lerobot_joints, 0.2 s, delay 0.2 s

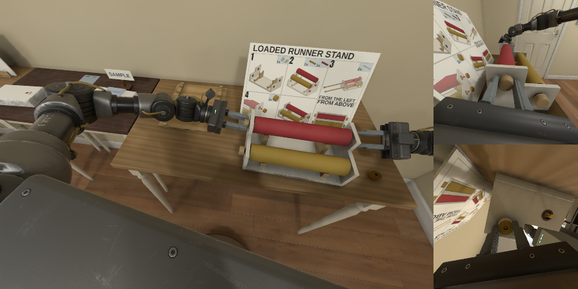R joints 79 48 -100 57 -36 85 7, 579 -310 95, -12 98 -14, -87 -18 -46, 30. L joints 69 45 -95 102 -1 23 -124, 535 57 94, 12 -98 -14, -98 -10 -16, 31. Torso joints 647. Base. Camera 120 22 527, 56 18 -81, 31 -95 0
{"right_j1.pos": 78.7, "right_j2.pos": 48.0, "right_j3.pos": -100.5, "right_j4.pos": 56.9, "right_j5.pos": -35.5, "right_j6.pos": 84.7, "right_j7.pos": 7.1, "right_grip.pos": 27, "left_j1.pos": 69.0, "left_j2.pos": 44.7, "left_j3.pos": -95.0, "left_j4.pos": 101.9, "left_j5.pos": -0.9, "left_j6.pos": 23.3, "left_j7.pos": -123.7, "left_grip.pos": 28, "t1.pos": 646.8, "forward.pos": 0.0, "left.pos": 0.0, "turn_left.pos": 0.0}

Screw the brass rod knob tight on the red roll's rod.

{"right_j1.pos": 78.6, "right_j2.pos": 47.9, "right_j3.pos": -100.4, "right_j4.pos": 56.9, "right_j5.pos": -35.7, "right_j6.pos": 84.7, "right_j7.pos": 7.4, "right_grip.pos": 43, "left_j1.pos": 69.1, "left_j2.pos": 44.8, "left_j3.pos": -95.1, "left_j4.pos": 102.0, "left_j5.pos": -1.0, "left_j6.pos": 23.2, "left_j7.pos": -124.2, "left_grip.pos": 41, "t1.pos": 646.8, "forward.pos": 0.0, "left.pos": 0.0, "turn_left.pos": 0.0}
